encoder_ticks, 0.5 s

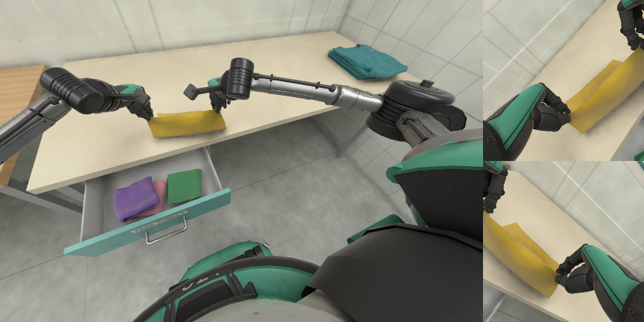R joints 77 52 -76 114 33 -69 67, 572 -147 909, 20 0 -98, 98 1 20, 0, tips 18 39 125, 23 53 126, 8 50 126, -13 47 121, -27 49 110. L joints 68 38 -63 99 41 -59 36, 612 69 906, 18 -7 -98, -91 37 -19, 0, tips 15 -39 125, 21 -53 126, 4 -51 126, -12 -47 122, -27 -49 109. Torso joints 227. Base. Head -23 49. Camera 132 -30 1265, 49 -26 -83, -39 -92 6
2919,2640,1179,3343,2420,1265,2812,0,18,39,125,23,53,126,8,50,126,-13,47,121,-27,49,110,2822,2480,1329,3172,2513,1375,2463,0,15,-39,125,21,-53,126,4,-51,126,-12,-47,122,-27,-49,109,227,0,0,2048,1787,2601

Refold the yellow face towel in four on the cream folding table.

2945,2574,1164,3191,2499,1294,2743,0,20,74,106,19,31,116,5,40,120,-13,47,121,-27,49,110,2873,2377,1308,2974,2592,1386,2354,0,20,-77,105,19,-29,115,5,-41,121,-12,-48,122,-27,-49,109,228,0,0,2048,1788,2601
